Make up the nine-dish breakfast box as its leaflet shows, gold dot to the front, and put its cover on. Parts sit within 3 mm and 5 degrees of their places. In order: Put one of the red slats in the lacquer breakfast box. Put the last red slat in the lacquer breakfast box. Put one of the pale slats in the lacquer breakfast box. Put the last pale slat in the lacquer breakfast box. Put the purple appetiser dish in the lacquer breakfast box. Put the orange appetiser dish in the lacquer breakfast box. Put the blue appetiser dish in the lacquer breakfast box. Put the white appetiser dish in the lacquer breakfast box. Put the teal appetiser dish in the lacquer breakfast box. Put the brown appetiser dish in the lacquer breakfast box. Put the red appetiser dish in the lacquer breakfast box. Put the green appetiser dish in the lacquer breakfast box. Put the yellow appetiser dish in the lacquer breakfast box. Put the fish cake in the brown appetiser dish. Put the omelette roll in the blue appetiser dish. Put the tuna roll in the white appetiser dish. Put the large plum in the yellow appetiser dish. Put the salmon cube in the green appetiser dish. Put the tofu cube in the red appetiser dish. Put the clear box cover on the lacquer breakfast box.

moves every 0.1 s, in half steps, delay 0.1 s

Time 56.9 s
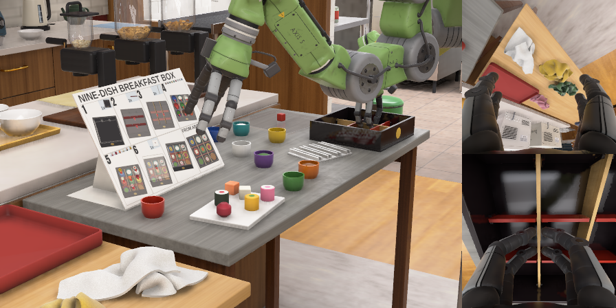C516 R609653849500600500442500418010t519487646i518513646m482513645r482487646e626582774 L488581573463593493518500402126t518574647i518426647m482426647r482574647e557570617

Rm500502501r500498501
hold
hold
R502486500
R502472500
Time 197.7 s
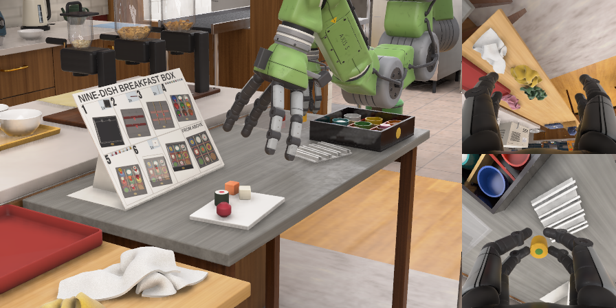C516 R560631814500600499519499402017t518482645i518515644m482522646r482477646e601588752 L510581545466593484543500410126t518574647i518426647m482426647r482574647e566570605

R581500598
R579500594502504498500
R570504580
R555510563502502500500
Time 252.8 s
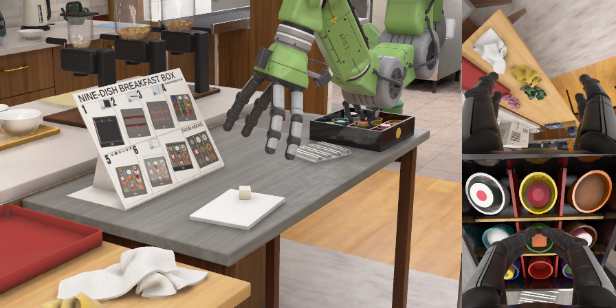C516 R603646842500600500580500441007t518488646i518511646m482534647r482466646e612586766 L510581545466593484543500410126t518574647i518426647m482426647r482574647e566570605

hold
R500500498
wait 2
R502492500
R502484500
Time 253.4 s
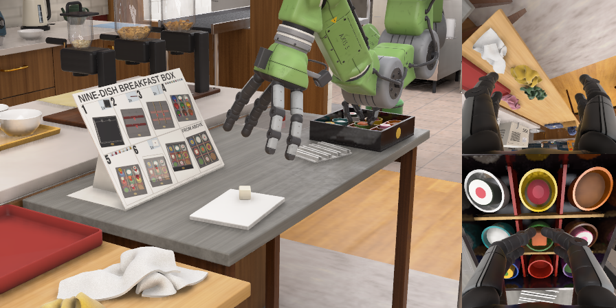C516 R603646842500600500580500441007t518488646i518511646m482534647r482466646e612586765 L510581545466593484543500410126t518574647i518426647m482426647r482574647e566570605

R504482502
R504484502
R502490500
hold
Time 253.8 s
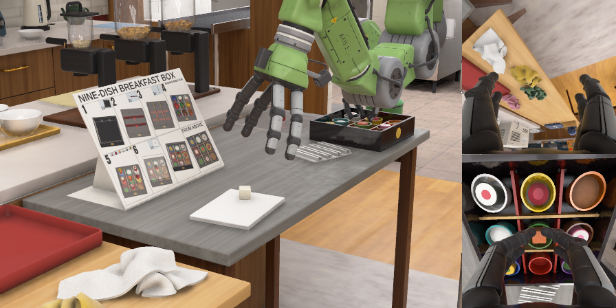C516 R603643842500600500580500441007t518488646i518511646m482534647r482466646e612585766 L510581545466593484543500410126t518574647i518426647m482426647r482574647e566570605

hold
hold
R502486500
R502472500
R502458500
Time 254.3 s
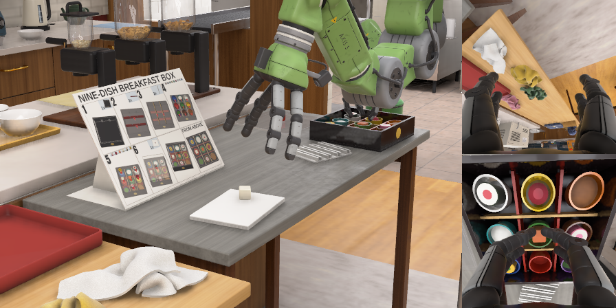C516 R603642842500600500580500441007t518489646i518511646m482534647r482466646e612585766 L510581545466593484543500410126t518574647i518426647m482426647r482574647e566570605

R502454498
R502460498
R500472498
R500486500
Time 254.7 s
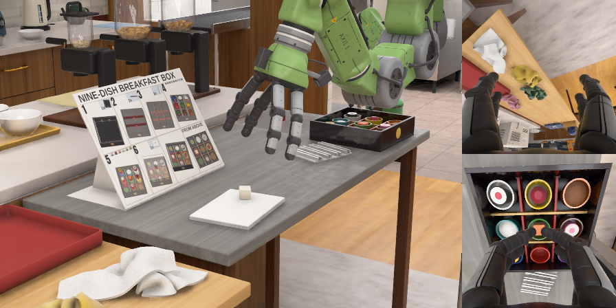C516 R603633842500600500580500441007t518489646i518511646m482534647r482466646e612581766 L510581545466593484543500410126t518574647i518426647m482426647r482574647e566570605

R502496500
hold
hold
R489498489500494500500t500489500i500511500m500488500r500512500
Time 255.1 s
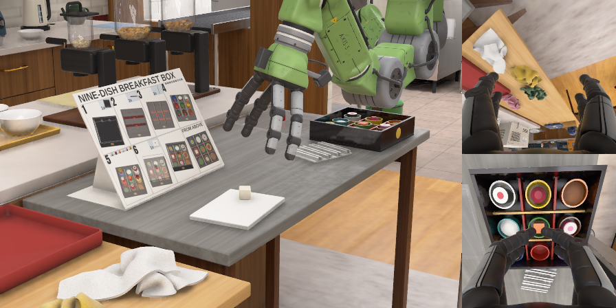C516 R603632842500600500580500441007t518489646i518511646m482534647r482466646e612581767 L510581545466593484543500410126t518574647i518426647m482426647r482574647e566570605

R471498476500486500500t500484500i500517500m500494500r500507500
R452498459500478500500t500485500i500516500m500496500r500505500
R437500445500470500500
R419500432500464500500r500499500
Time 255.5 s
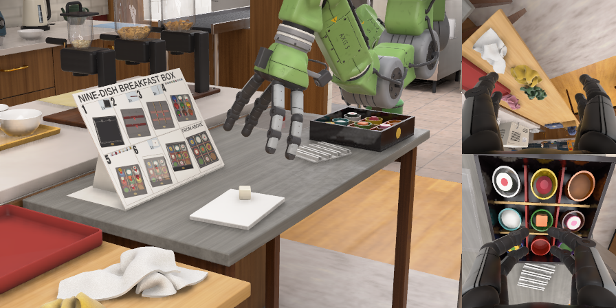C516 R597632837500600500586500448034t518475647i518524647m482527647r482473647e611582763 L510581545466593484543500410126t518574647i518426647m482426647r482574647e566570605

R408500423500458500500
R404500419498456502500
R402500417498456502500
R402500417498456502500
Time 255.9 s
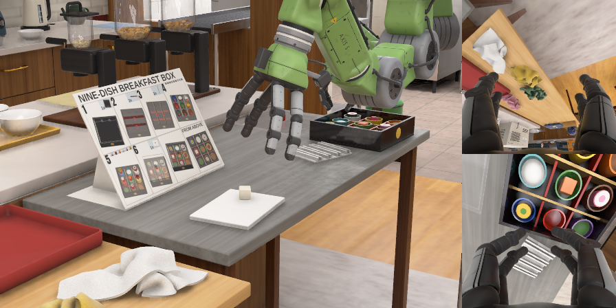C516 R576632820500600501598500479041t518472647i518528647m482528647r482472647e606584750 L510581545466593484543500410126t518574647i518426647m482426647r482574647e566570605

R402500417498456502500
R402500415498454500500
R404500411500454502500
R413500405498454502500
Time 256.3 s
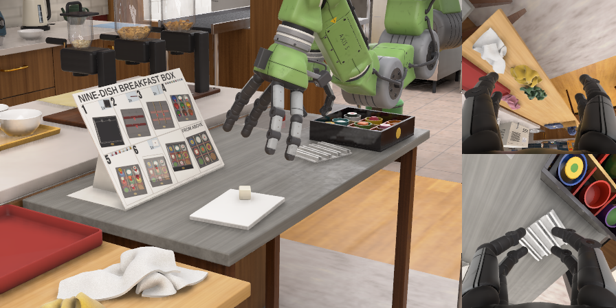C516 R554632802501600501599499513041t518472647i518528647m482528647r482472647e603584743 L510581545466593484543500410126t518574647i518426647m482426647r482574647e566570605

R421500396498454502500
R432500388498456502500
R442498383498456502500
R450500381498456502500
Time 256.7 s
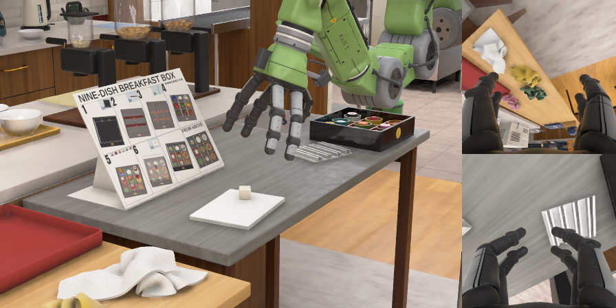C516 R539632782501600501591499541041t518472647i518528647m482528647r482472647e602584739 L510581545466593484543500410126t518574647i518426647m482426647r482574647e566570605

R450500379498454502500
R452500379498454500500
R452500379498456500500
R452500377496456502500
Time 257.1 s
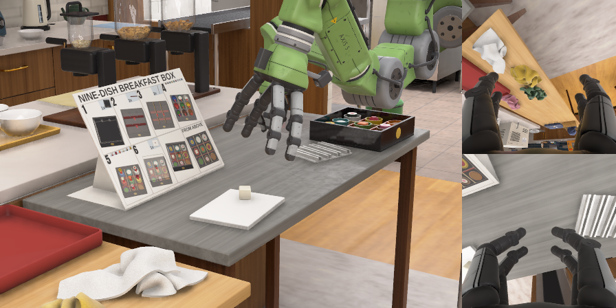C516 R528632756501600502572498569041t518472647i518528647m482528647r482472647e600584733 L510581545466593484543500410126t518574647i518426647m482426647r482574647e566570605

R452500375496456502500
R454500377498456500500
R454500377498454500500
R454498377498454502500
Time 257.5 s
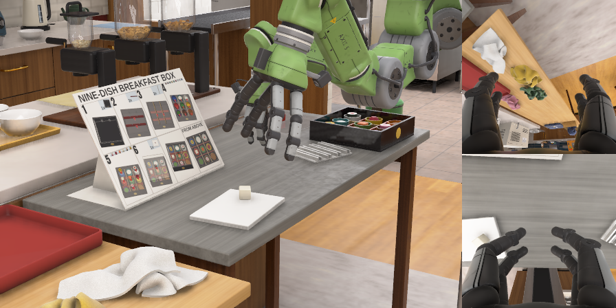C516 R517632727501600501543498590041t518472647i518528647m482528647r482472647e591582727 L510581545466593484543500410126t518574647i518426647m482426647r482574647e566570605

R454498375496456502500
R456500378496456502500
R458504386498458502500
R469522412498468502500
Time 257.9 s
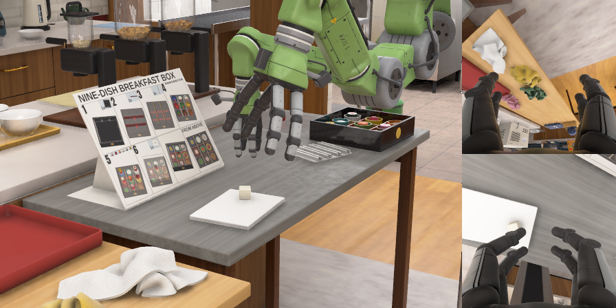C516 R508632704501600501515499599041t518472647i518528647m482528647r482472647e582580720 L510581545466593484543500410126t518574647i518426647m482426647r482574647e566570605

R481542443498480502500
R491546474498490502500
R498534494
R502518502
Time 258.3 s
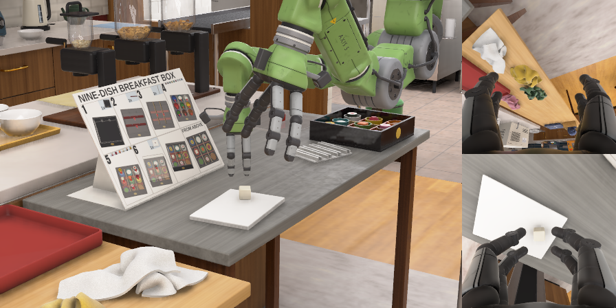C516 R503640690501600501497499600041t518472647i518528647m482528647r482472647e576581714 L510581545466593484543500410126t518574647i518426647m482426647r482574647e566570605

R502506504
hold
hold
hold
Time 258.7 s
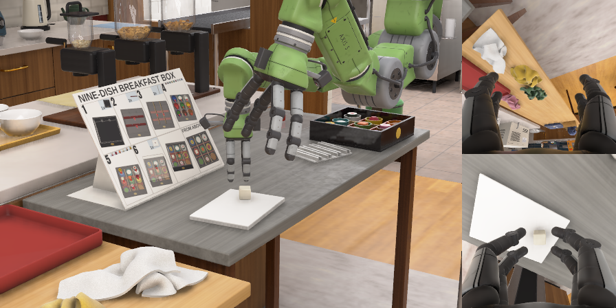C516 R503642690500600501498499600041t518472647i518528647m482528647r482472647e576581715 L510581545466593484543500410126t518574647i518426647m482426647r482574647e566570605

hold
hold
R502498504
hold
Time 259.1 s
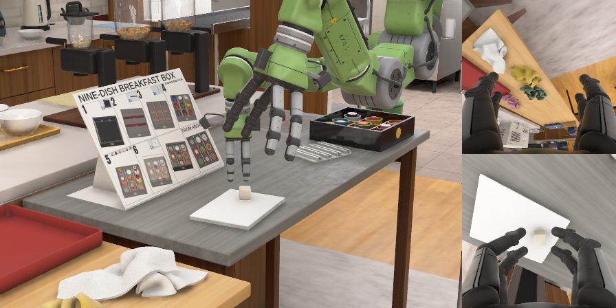C516 R503642690500600500498500600041t518472647i518528647m482528647r482472647e576581715 L510581545466593484543500410126t518574647i518426647m482426647r482574647e566570605

hold
hold
R502510500
R502522500
R502530502
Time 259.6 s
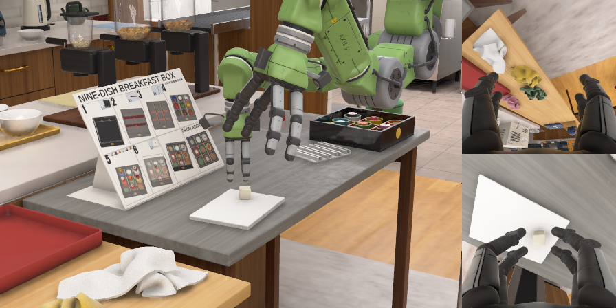C516 R503644690500600501498499600041t518472647i518528647m482528647r482472647e576582715 L510581545466593484543500410126t518574647i518426647m482426647r482574647e566570605

R500532502498498502500
R502530502
R502522500
hold
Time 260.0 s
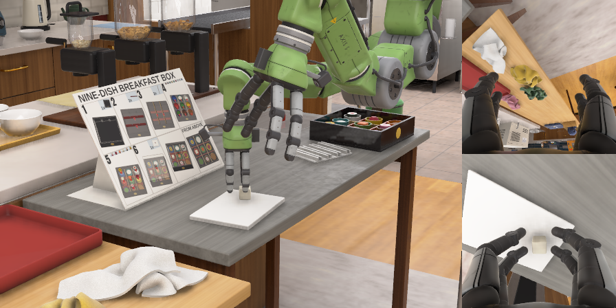C516 R503650690500600500497500600041t518472647i518528647m482528647r482472647e576583715 L510581545466593484543500410126t518574647i518426647m482426647r482574647e566570605

R502502502500500500500
R504500502
hold
hold
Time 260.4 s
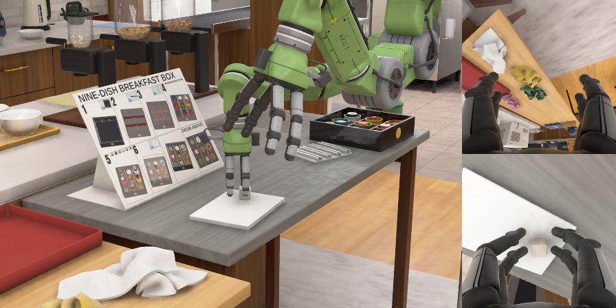C516 R503651690500600500497500600041t518472647i518528647m482528647r482472647e576584715 L510581545466593484543500410126t518574647i518426647m482426647r482574647e566570605

hold
Rt500506500i500495500m500494500r500506500
Rt500510500i500490500m500489500r500510500
Rt500504499i500495499m500494499r500505499
Rt500501500i500499500m500499500r500501500
Rt500503500i500496500m500499500r500501500
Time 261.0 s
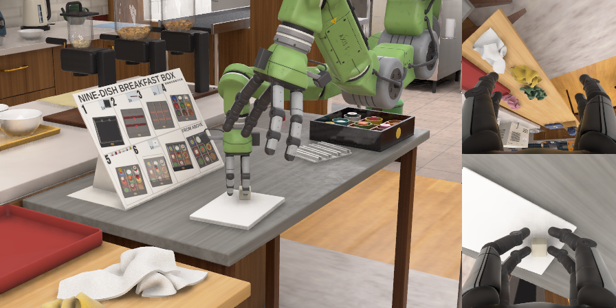C516 R503651690500600500497500600027t518479646i518522646m482521647r482479647e576584715 L510581545466593484543500410126t518574647i518426647m482426647r482574647e566570605

Rt500504499i500496499m500495499r500505499
Rt500507498i500491497m500490497r500510497
hold
Ri500494499m500491498r500509498
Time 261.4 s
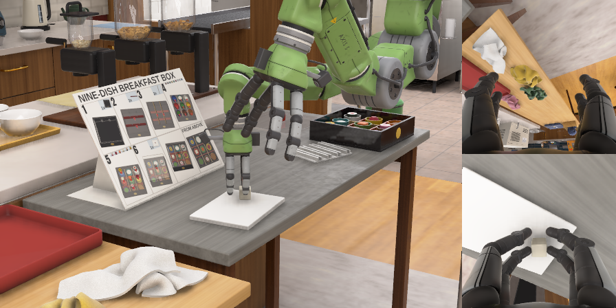C516 R503651690500600500497500600020t518482645i518518645m482520646r482479646e576584715 L510581545466593484543500410126t518574647i518426647m482426647r482574647e566570605

Ri500497500m500491498
hold
hold
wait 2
R502480500
